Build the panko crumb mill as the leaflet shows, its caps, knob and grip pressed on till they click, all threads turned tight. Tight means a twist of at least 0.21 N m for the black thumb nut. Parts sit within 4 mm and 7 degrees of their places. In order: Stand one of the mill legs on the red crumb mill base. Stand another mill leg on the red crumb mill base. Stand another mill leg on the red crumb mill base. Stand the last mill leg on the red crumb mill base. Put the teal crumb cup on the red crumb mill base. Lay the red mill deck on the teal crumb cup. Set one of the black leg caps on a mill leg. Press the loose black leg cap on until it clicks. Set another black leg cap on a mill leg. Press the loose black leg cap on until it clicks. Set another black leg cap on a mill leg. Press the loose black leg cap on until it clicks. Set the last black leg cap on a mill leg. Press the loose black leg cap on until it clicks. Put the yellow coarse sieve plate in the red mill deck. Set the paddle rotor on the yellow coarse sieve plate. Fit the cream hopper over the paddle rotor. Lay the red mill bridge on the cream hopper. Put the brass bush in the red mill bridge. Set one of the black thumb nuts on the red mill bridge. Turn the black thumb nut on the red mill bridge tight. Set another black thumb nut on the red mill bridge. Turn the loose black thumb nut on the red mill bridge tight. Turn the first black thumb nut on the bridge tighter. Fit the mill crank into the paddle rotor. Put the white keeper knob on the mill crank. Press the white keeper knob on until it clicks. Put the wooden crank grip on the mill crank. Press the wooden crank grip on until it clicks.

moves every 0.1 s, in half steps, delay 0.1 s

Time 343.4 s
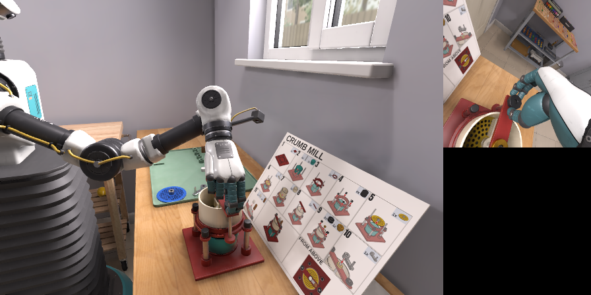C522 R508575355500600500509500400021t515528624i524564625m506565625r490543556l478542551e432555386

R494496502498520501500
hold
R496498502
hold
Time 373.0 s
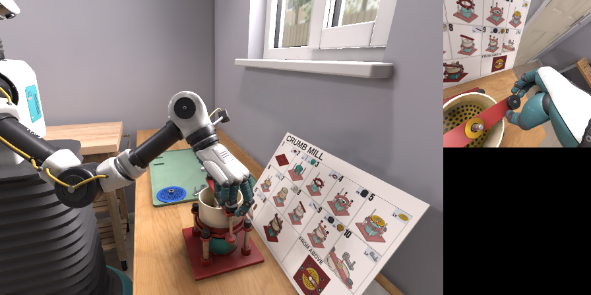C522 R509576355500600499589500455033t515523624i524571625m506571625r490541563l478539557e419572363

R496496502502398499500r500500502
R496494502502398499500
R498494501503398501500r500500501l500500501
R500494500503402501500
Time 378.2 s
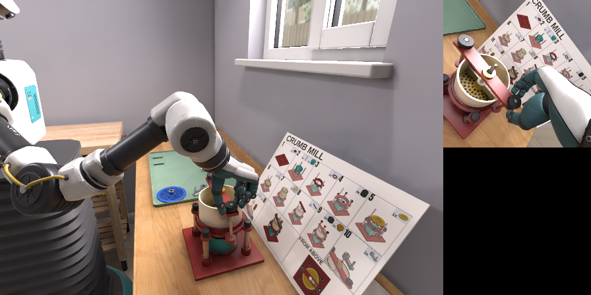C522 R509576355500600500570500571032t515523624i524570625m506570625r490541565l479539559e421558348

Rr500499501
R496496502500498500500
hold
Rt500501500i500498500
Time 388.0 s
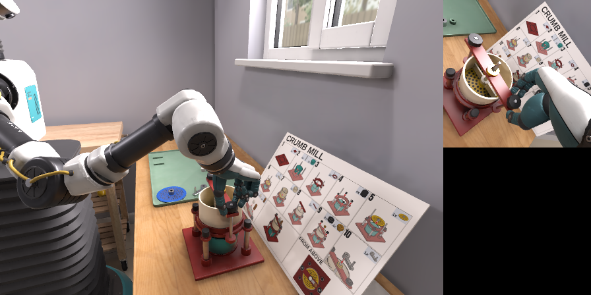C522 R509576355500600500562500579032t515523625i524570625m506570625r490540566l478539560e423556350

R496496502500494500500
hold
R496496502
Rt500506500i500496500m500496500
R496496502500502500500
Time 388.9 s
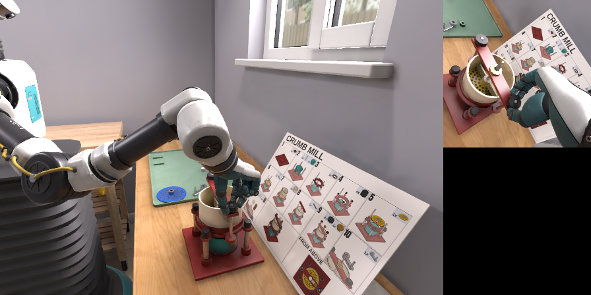C522 R509576355500600500563500578024t515528625i524567625m506567625r490540566l478539560e423556349

R496496502499554498500t505535484i498482494m499484493
R496494502499572498500t505531487i498484495m499486494r500500497l501500497
R496494502500584500500t505528488m500486494r500500497
R499494503500590500500t504525490i497485495m500487495l501500498
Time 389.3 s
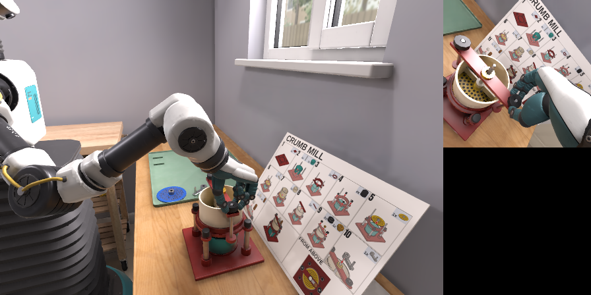C522 R509576355500600500588500547019t514532624i525566625m505565624r490540563l479539556e417565347

R499496503500588500500t503521492i497488496m500490496r500500497l500500498
R496496502500580500500t503517494i497490497m500492497l500500498
R496494502500564500500t503514496i498492498m500494498r500501497l500500498
R498494501498538501500t503513496i499493498l500501498
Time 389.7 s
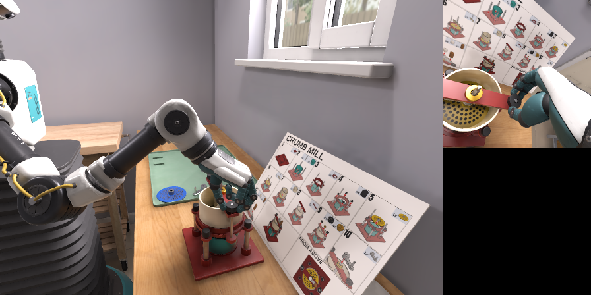C522 R509576355500600501599500490020t514531624i524566625m506565625r490540559l479539554e417571356

Ri499492498r500501498
hold
Rt502516496i498491498m500493498r499501499l500501499
R496494502500500500500t502517495
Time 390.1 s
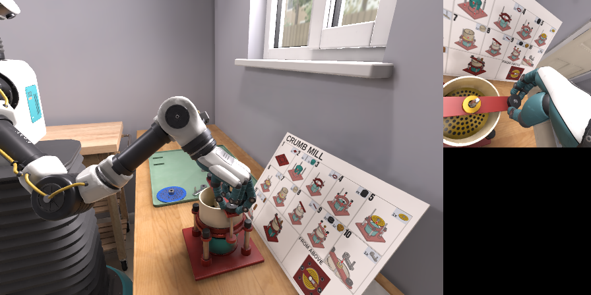C522 R509576355500600500598500479020t515530624i524566625m506565625r490541557l479540552e418571358

Rr500501499l500501499
R496496502500504500500t502515496m500494498r500501499l500501499
R498496501500518500500t502513497i499492498m500495498
R498496501500536500500t502511497i499493498r500501499
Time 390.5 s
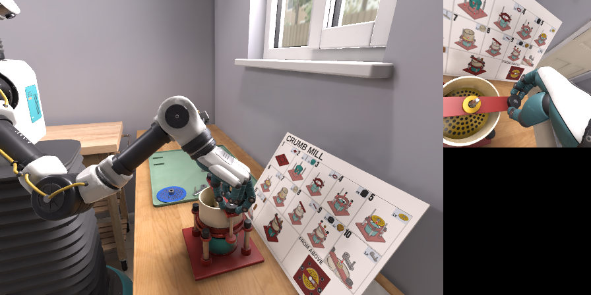C522 R509576355500600500597500477020t515530624i524566625m506565625r490542556l478542551e418572359

R496496502500560500500t502510497i499494498m500496498
R496496502500568500500t502509498i499495499m500497499
R497496503498546501500
R498496501498518501500t502512497i499494499m500496499
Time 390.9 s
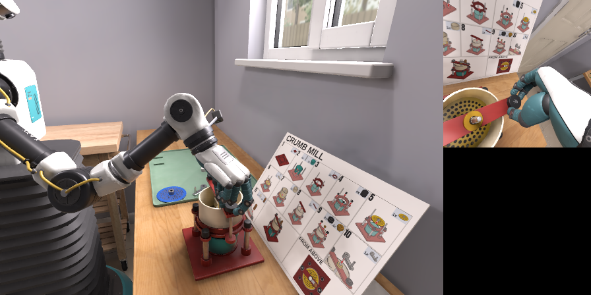C522 R509576355500600501581500441021t515529624i524566625m506565625r490543556l478542551e422571370

Ri499494498
Rt502510497m500497498
R496496502t502509498i499496499m500498499
hold
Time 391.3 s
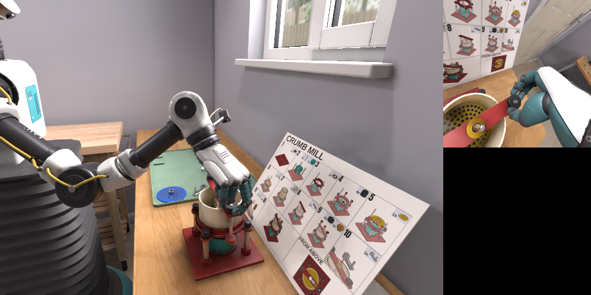C522 R509576355500600500579500438021t515529624i524565625m506565625r490543556l478542551e422571370

Rt502512497i499494499m500496499
R498496501500512500500t502514496i498492498m500494498
R498496501500528500500i498491498
R498496501500552500500t502513497i499492498
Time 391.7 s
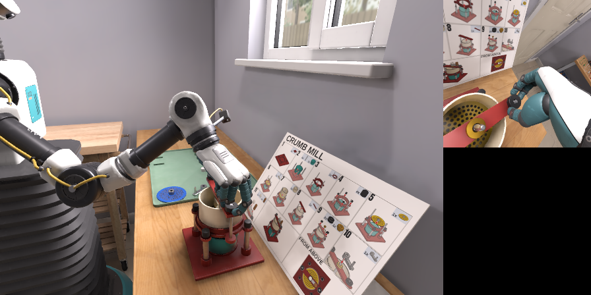C522 R509576355500600500575500434021t514529624i524566625m506565625r490543556l478542551e423571372

R496496502500572500500t502512497i499493498m500496499
R497496503500558500500t502511497i499494498
R497496503497528499500t503510497m500497499
Rt503508498i499495499m500497499
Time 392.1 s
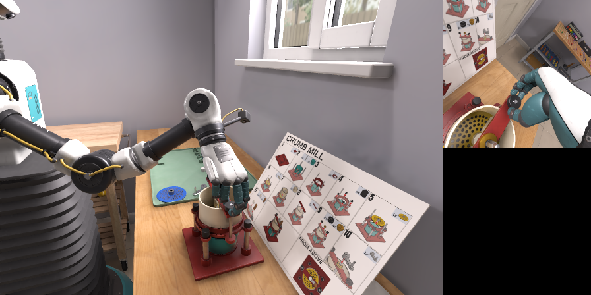C522 R509576355500600500544501410021t514529624i524565625m506565625r490543556l478542551e427566380

R497494499500500500500
Rt503511498i499494499m500496499
Rt502512497i499494498
R496496502t502511497
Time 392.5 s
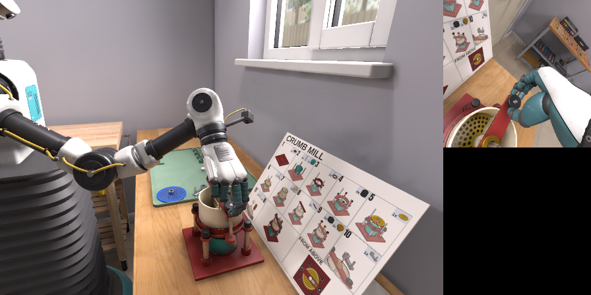C522 R509576355500600500544500410021t515529625i524565626m506564625r490543556l478542551e427566380

Rt502508498i499496498m501498499
R496496502500512500500t502507498i499496499m501499499r500500501l501500501
R498496501500528500500t502509498i499495499m500498499
R498496501500552500500t502513497i499494499m500496499
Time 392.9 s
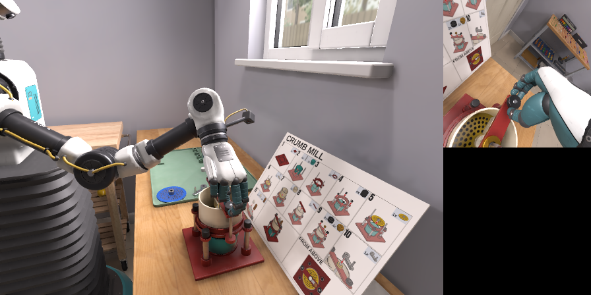C522 R509576355500600500536500407022t514529624i523565625m507565625r490542557l479542551e428564381

R498496501500572500500t503516496i499492498m499494498
R496496502500558500500r499501499
Rt503513497i499493498m500495498l500500499
R496494500499506498500t503511497i499494498m500496498
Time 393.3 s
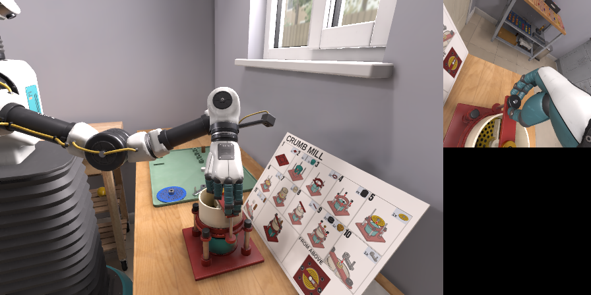C522 R509576355500600500500500400020t514529624i524565625m506564625r490543556l479542551e432554386

Rt503509498i499495499m500497499
Rt503508498m500498499
hold
Rr500500501l500500501
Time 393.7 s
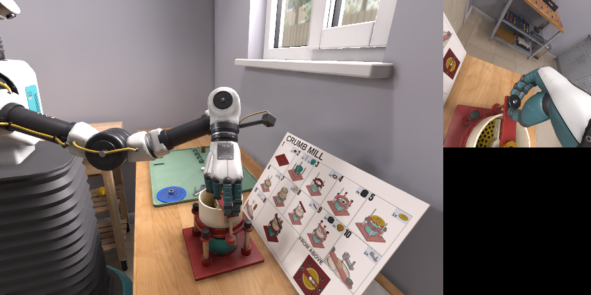C522 R509576355500600500500500400021t514529625i524565625m506565625r490543556l478542551e432555386

Ri499496499
Rt503507499r500499501
R496496502500498500500t502504499i500498499m500499500
R496496502500492500500t500501500i500499500m500499500r500500499l500500499
R498496501500472500500t500498500i500502500m500502500
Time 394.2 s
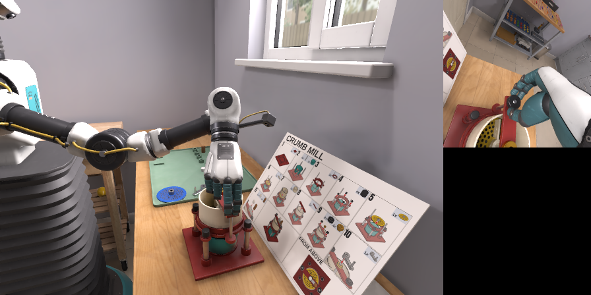C522 R509576355500600500501500400022t514528625i524566625m506565625r490542557l478542552e432555386

R497496499500442500500t500496500i500504500m500504500
R497496499500416500500t500496500i500505500m500505500
R496496502500404500500i500503500
R496496502500398500500
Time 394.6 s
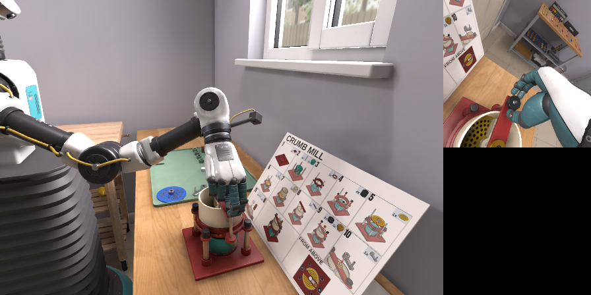C522 R509576355500600500544500410030t514524625i524570625m506569625r490543556l478542551e426567378

R496496502500396500500t500499500r500500501l501500501
R496496502500396500500r500500503l500500503
R496496502500396500500r500499503l501499504
R498496501502396499500r500498507l501498506
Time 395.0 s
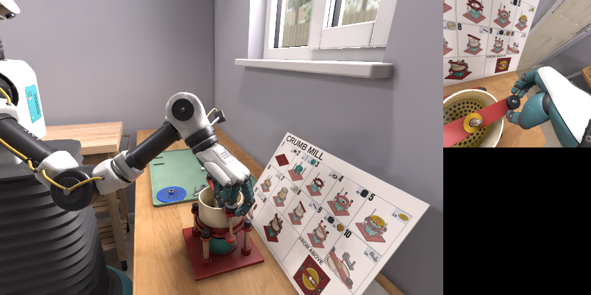C522 R509576355499600499593500464032t514523625i524570625m506570625r490543558l478542552e418572360

R498496501502396499500r500499504
R496496502502398499500r500500504l500500503
R496496502503398501500r500500502l500500502
R498494501503400501500r500500502
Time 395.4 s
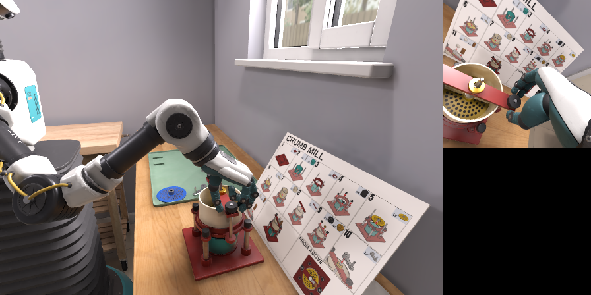C522 R508576355500600499593501536032t514523625i524570625m506570625r490541563l478540558e417564347

R498494501502412499500l501499502
R499496503502434499500r500499501l501499501
R497496503502462499500r500499501
Rt501500500
